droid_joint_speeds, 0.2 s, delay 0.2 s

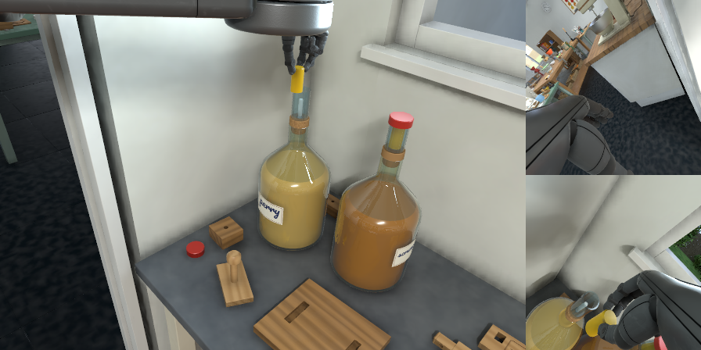R joints 84 67 -92 90 57 -62 59, 586 -424 442, -1 0 -100, 90 -44 -1, 16, tips 13 25 104, 20 52 106, 5 54 105, -9 35 47, -18 35 43. L joints 48 64 -82 143 19 -81 83, 368 181 359, 0 0 -100, -100 0 0, 81, tips 13 10 103, 18 -89 104, 3 -90 105, -11 -90 102, -24 -88 86. Torso joints 931. Base. Camera -149 -579 714, 79 23 -57, 30 -95 3

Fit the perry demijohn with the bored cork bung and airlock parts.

[-0.20, -0.12, 0.15, -0.22, -0.02, 0.11, -0.12, 0.99, 0.000, 0.000, 0.000, 0.000, 0.000, 0.000, 0.000, 0.000, 0.000, 0.000, 0.000, 0.000, 0.000, 0.000, 0.000, -0.05, -0.02, -0.03, -0.04, -0.08, 0.04, 0.02, 0.00, 0.000, 0.000, 0.000, 0.000, 0.000, 0.000, 0.000, 0.000, 0.000, 0.000, 0.000, 0.000, 0.000, 0.000, 0.000, 0.023, 0.000, 0.000, 0.00]
